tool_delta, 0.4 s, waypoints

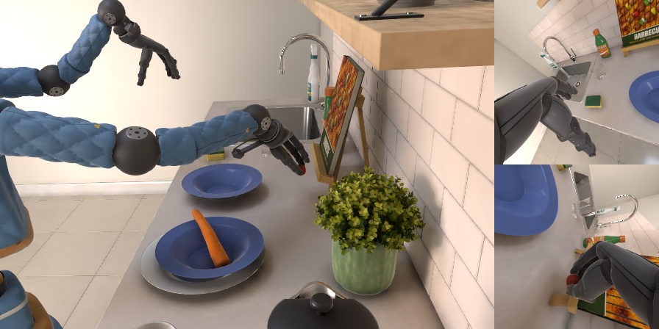R 107 460 1053, 58 81 -3, 6 0 100, 21, tips 17 24 124, 25 61 125, 6 62 125, -13 55 121. L -279 247 1280, 0 100 0, -75 0 -66, 96, tips 17 13 122, 29 -106 123, 6 -107 125, -18 -107 121. Camera 558, -2 39 92, 100 6 0

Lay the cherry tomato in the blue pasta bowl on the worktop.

R519510449500500500485t501508499i499494498m500498499r500500500 L500500500500500500500
